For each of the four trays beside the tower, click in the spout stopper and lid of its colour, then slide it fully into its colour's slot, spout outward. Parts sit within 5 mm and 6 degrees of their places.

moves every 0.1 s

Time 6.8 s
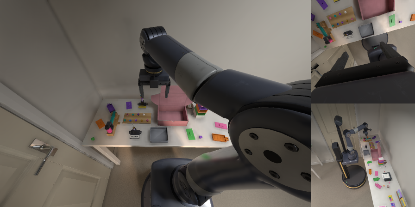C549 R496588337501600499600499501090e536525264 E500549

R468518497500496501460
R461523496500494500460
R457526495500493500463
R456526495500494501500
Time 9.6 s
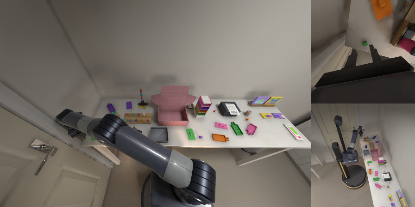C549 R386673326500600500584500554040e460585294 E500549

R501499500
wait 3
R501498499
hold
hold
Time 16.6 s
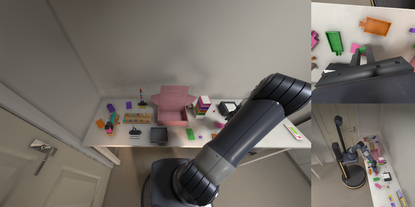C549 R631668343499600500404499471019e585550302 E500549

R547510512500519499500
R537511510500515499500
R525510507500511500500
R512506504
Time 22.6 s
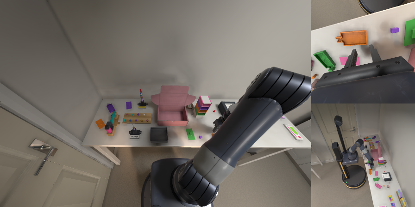C549 R606673334500600499400500495040e575543300 E500549

R447500495500499501500
R447500498
R446500501
R448500504
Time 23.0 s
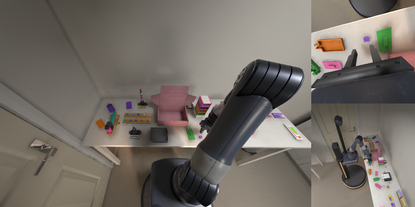C549 R583673333500600499400500494040e563538301 E500549

R453500506
R464501506
R475501505
R487501503
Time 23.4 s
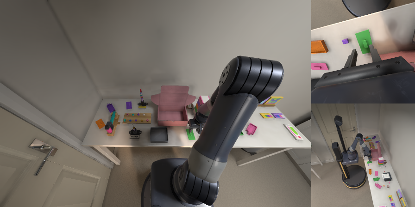C549 R567673335500600499400500494040e554537303 E500549

hold
hold
hold
hold
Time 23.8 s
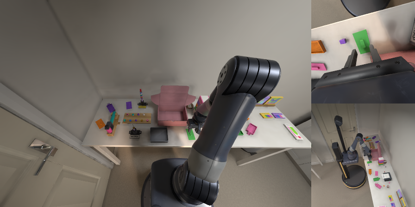C549 R566673336500600499400500494040e554537303 E500549

hold
R501500500
hold
hold
hold
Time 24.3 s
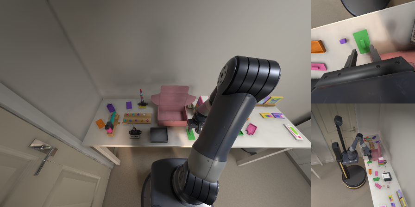C549 R566673336500600499400500494040e554537303 E500549

R500510498
R500520498
R501522499
R501519499
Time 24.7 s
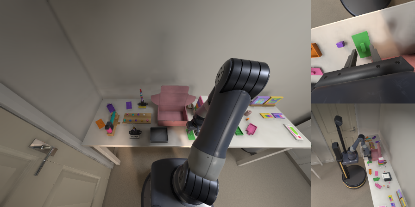C549 R566681335500600499400500494040e556541309 E500549

R500515499
R500511499
R500506500
hold
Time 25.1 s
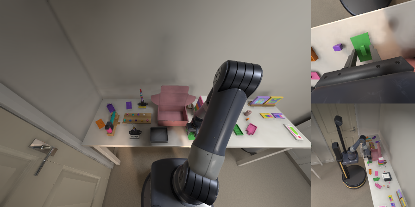C549 R566685335500600499400500494040e558545314 E500549

hold
R500499499500500500460
hold
hold
hold
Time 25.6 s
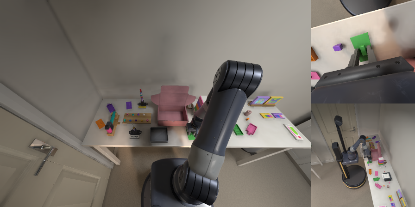C549 R566685335500600499400500494020e558545314 E500549

hold
hold
hold
hold
R501487499
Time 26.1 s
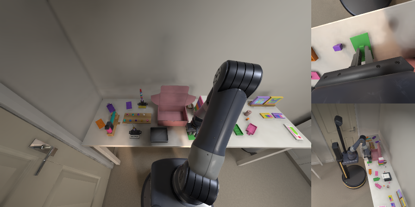C549 R566685335500600499400500494013e558545314 E500549

R505475496
R519471489
R533472482
R543479480
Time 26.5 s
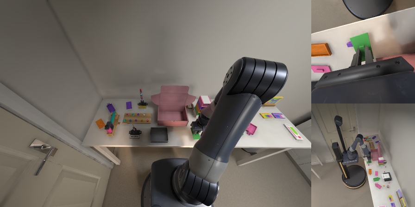C549 R574674331499600500400499494013e559537301 E500549

R548486480
R551493483
R553497487
R555500491500501499500
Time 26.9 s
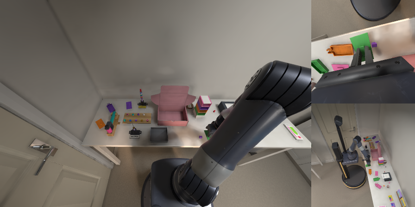C549 R595670324499600500400499494013e568536294 E500549

R556500496
R556500501
R555501505
R553501509
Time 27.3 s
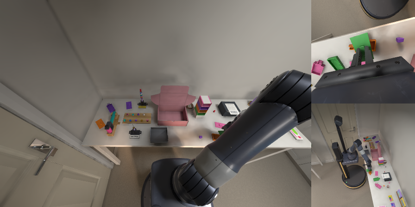C549 R620670324499600500400499495013e581542293 E500549

R551500513500501500500
R549501517
R544503519
R532505515
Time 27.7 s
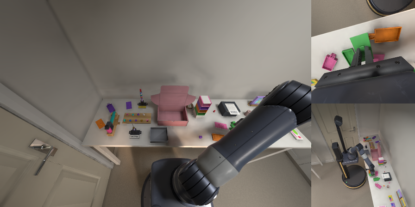C549 R641671331498600500400498496013e592552297 E500549

R521507511
R510505506
hold
R499499499
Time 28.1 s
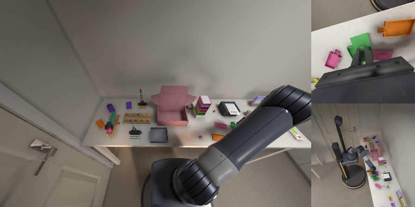C549 R647673334499600500400499496013e595557299 E500549

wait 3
R499499500
hold
R499499500
hold
hold
R506501507
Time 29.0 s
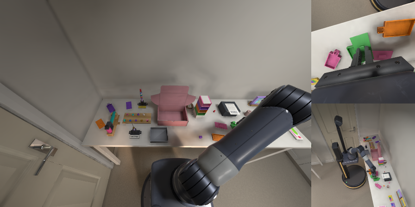C549 R647673334499600500400499496013e595557299 E500549

R514503515
R519508521
R521511522500500499500
R516513516
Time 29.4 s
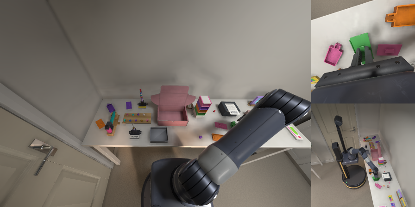C549 R655677342499600499400499496013e600565304 E500549

R509514509
R503513503
R500511500
R499509500
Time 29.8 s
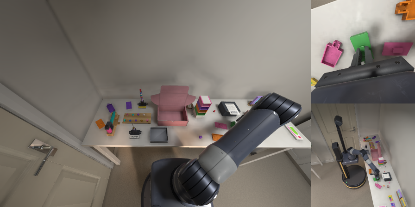C549 R657683344500600500400500496013e603571306 E500549

R499509500
R499513500
R499516499
R499516500
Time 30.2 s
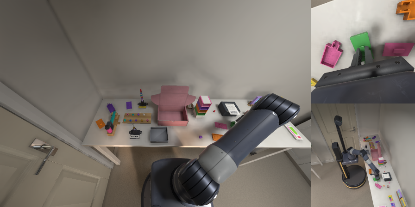C549 R658683345500600500400500496013e604572307 E500549

hold
hold
R499508500
R499499499
R499489499500496500500
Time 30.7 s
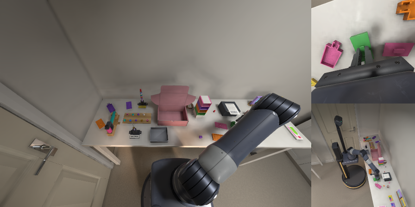C549 R657683345500600500400500496013e603571306 E500549

R499479500500490500500
R499482500500480500500
R499491500500471500500
R500496500500466500500
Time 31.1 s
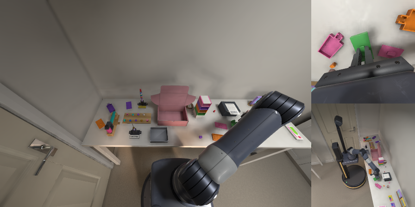C549 R657677345500600500408499461013e601568305 E500549

R500498500500465500500
R500499499500465500500
R499499499500465500500
R499499500500464500500
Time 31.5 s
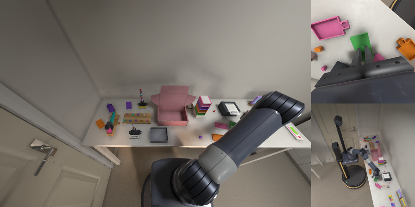C549 R657677345499600499436499423013e601568305 E500549

R499499500500465500500
R500499500500465500500
R500499500500465500500
R499500499500464500500
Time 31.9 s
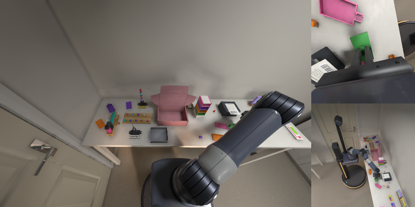C549 R657677345499600499484499401013e601568305 E500549

R499500499500465500500
R499499500500465500500
R500499500500466500500
R499500500500466500500
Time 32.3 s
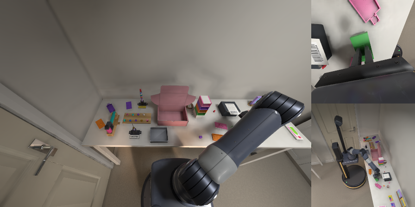C549 R657677345499600499537500407013e601568305 E500549

R499501499500467500500
R499507499500472500500
R500513499500481500500
R500514500500489500500
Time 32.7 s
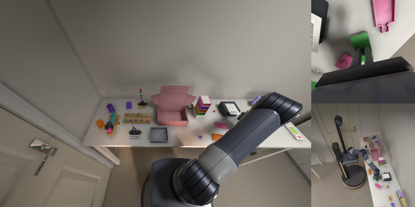C549 R657680345499600499571500430013e602570306 E500549

R499511500
R499506499
R499502499
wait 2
R499499500
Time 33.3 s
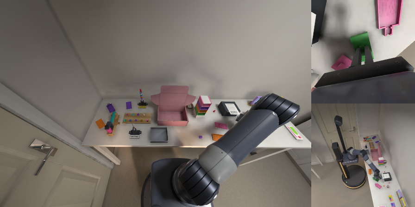C549 R657683345499600499573500432013e603572307 E500549

R499498500500500500527
hold
hold
hold
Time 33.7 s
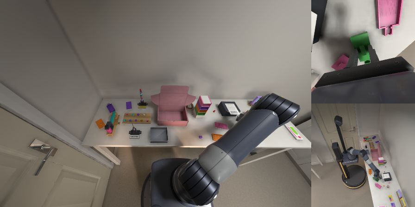C549 R657683345499600499573500432037e603572307 E500549

hold
hold
R499497499
R499489499501500499500
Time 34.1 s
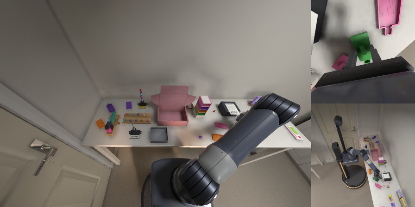C549 R657682345499600499573500432040e603572306 E500549

R498480497
R492477491504500496500
R485480484508500492500
R481487479510500491500
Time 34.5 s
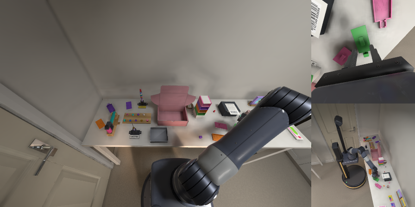C549 R653673340508599508574500432040e597560301 E500549

R482496480510500491500
R486501485508500493500
R490503489505500495500
R495502494
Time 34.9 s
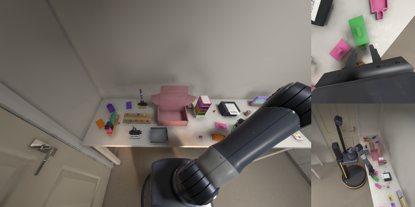C549 R647674334517597518574500432040e592551295 E500549

R498500498
R499500500
hold
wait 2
R499510500501500500500
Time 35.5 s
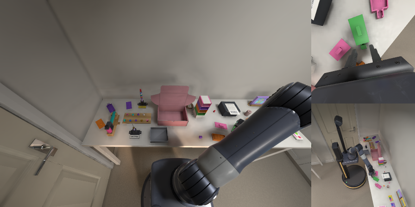C549 R647676334517597519573500432040e593552295 E500549

R499520500
R500524500
R500521500
R500516500
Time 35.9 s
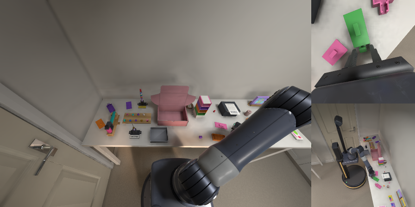C549 R647684334517597519574500432040e596556297 E500549

R499511500
R499505500
hold
hold
R499500499500501500460
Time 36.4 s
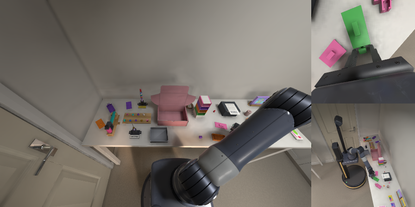C549 R647687334517597519574500432040e598558298 E500549

hold
hold
R500499500
hold
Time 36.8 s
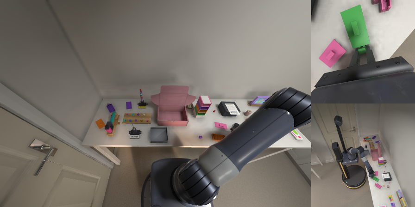C549 R647687334517597519573500432019e598559298 E500549

hold
hold
hold
R499488499
R497476499500499500500
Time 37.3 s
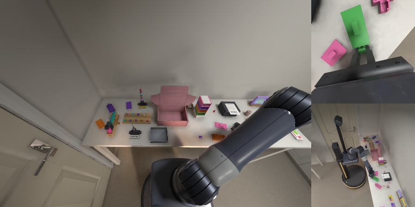C549 R647683334517597519573500432019e597557298 E500549

R491467498500498500500
R484463496500496500500
R471471493500492500500
R460485491500490500500
